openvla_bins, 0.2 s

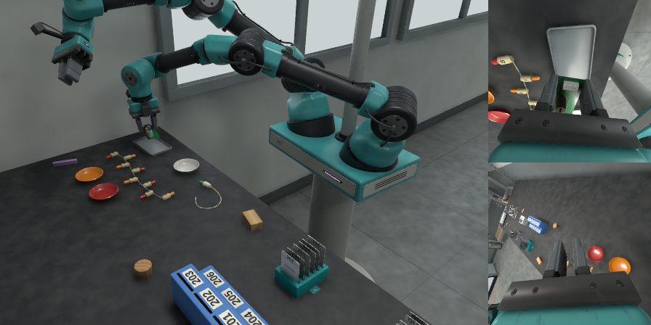R -457 -224 1047, 5 90 -44, -88 24 40, 15. L -339 -127 1405, 4 85 53, 89 -27 36, 39. Camera 693, 0 -86 -51

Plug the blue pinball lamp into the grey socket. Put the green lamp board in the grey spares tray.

128 128 128 128 128 128 40 119 131 149 122 97 117 78
